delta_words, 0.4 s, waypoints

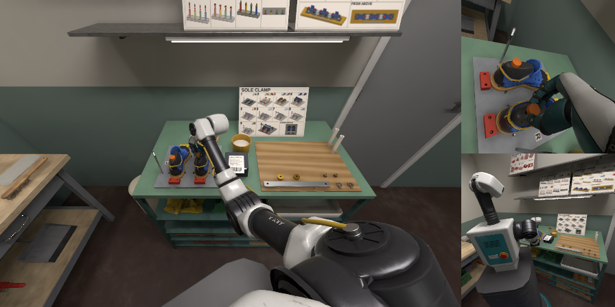R -148 553 554, -4 100 -3, -76 -1 65, 16, tips 16 29 124, 25 60 126, 7 60 125, -10 43 56, -22 42 51. Base. Head -30 45. Camera 710, 0 71 71, 100 0 0

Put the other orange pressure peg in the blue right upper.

R down 8 near 1 close 15t503518494i497488496m499494497r500499500l501499500 B500500500 E501500
